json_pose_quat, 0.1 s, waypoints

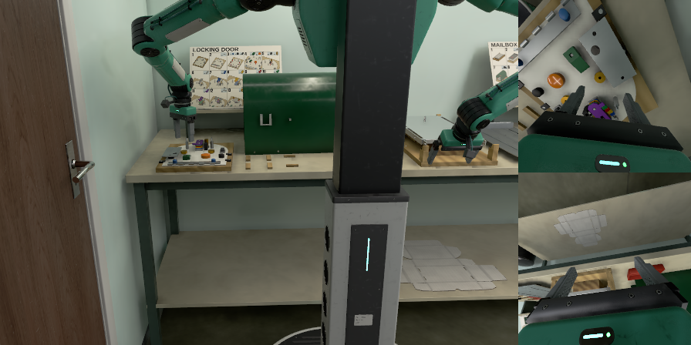R 200 -342 94, 59 0 -81, 0 100 0, 110. L 587 538 85, -1 1 -100, 71 71 0, 74. Base. Camera -1178 272 532, 95 -1 -32, -2 -100 -1
{"right": {"position": [0.200, -0.342, 0.094], "rotation": [0.309, -0.001, 0.951, -0.001], "gripper": 0.110}, "left": {"position": [0.587, 0.538, 0.085], "rotation": [0.004, -0.382, -0.924, -0.002], "gripper": 0.074}, "base": [0.000, 0.000, 0.000]}

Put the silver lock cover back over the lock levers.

{"left": {"position": [0.557, 0.558, 0.075], "rotation": [0.004, -0.164, -0.987, -0.001], "gripper": 0.072}}
